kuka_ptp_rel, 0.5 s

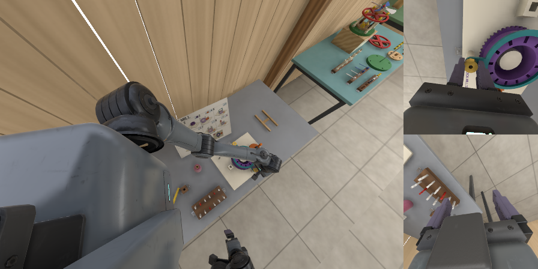R joints -29 7 -12 132 1 -103 13, 253 -197 220, 0 0 -100, 0 -100 0, 94. L joints 24 -3 -16 56 -23 -79 57, 527 106 87, 0 0 -100, -33 95 0, 28. Torso joints 668. Base. Head 80 68. Camera 170 56 956, 6 37 -93, 98 -17 0

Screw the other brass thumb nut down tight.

L: PTP_REL {A1 7.83, A2 4.70, A3 -9.72, A4 -7.80, A5 -24.73, A6 9.11, A7 -32.70}
L: GRIP(0.0)
